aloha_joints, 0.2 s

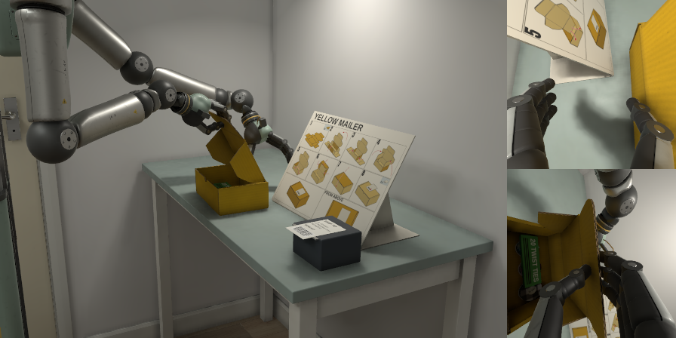R joints -6 13 -40 116 14 -39 16, 524 20 248, 81 40 -42, 47 -1 88, 0, tips 0 -8 144, 23 10 147, 0 7 146, -23 4 146. L joints 40 -7 19 35 -39 -59 18, 698 45 94, 23 -56 -80, -96 2 -29, 109, tips 0 64 145, 23 -62 147, 0 -62 147, -23 -63 147. Torso joints 924. Base. Camera 54 -1443 526, 35 90 -27, 93 -36 0
[0.701, -0.123, 0.337, 0.611, -0.683, -1.027, 0.315, 0.86, 0.000, 0.064, 0.145, 0.023, -0.062, 0.147, 0.000, -0.062, 0.147, -0.023, -0.063, 0.147, -0.109, 0.235, -0.698, 2.033, 0.251, -0.680, 0.272, 0.00, 0.000, -0.008, 0.144, 0.023, 0.010, 0.147, 0.000, 0.007, 0.146, -0.023, 0.004, 0.146, 0.924, 0.000, 0.000, 0.000]

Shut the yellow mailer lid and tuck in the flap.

[0.702, -0.122, 0.336, 0.608, -0.681, -1.026, 0.314, 0.86, 0.000, 0.064, 0.145, 0.023, -0.062, 0.147, 0.000, -0.062, 0.147, -0.023, -0.062, 0.147, -0.141, 0.252, -0.731, 1.995, 0.313, -0.514, 0.212, 0.00, 0.000, 0.015, 0.131, 0.023, -0.008, 0.139, 0.000, -0.005, 0.141, -0.023, -0.008, 0.139, 0.924, 0.000, 0.000, 0.000]
